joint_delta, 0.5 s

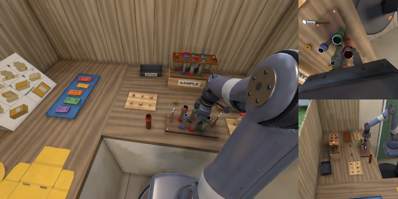R joints 4 22 102 3 56 -83, 433 -19 146, 1 4 -100, -97 23 0, 28. Torso joints 518. Base. Camera 19 167 702, 66 11 -74, 17 -99 0

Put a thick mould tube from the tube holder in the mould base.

R478508498473499537515 B500500500
